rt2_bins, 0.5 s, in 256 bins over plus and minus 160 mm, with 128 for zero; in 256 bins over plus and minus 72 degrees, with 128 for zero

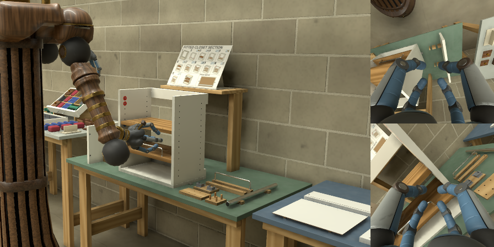R 576 -26 271, 97 8 -22, -22 -6 -97, 45, tips 0 -32 178, 32 0 179, 0 32 179, -32 0 179. L 423 552 559, 20 0 -98, -69 71 -14, 50, tips 0 35 178, 35 0 179, 0 -35 178, -35 0 178. Base. Camera -461 -1981 726, 52 84 -16, 85 -53 2

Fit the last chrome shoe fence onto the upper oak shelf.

0 129 125 127 130 129 127 197 128 128 128 128 128 128 128 128 128 128 128 128 128 128 128 128 128 128 189 128 128 128 128 128 128 128 128 128 128 128 128 128 128 128
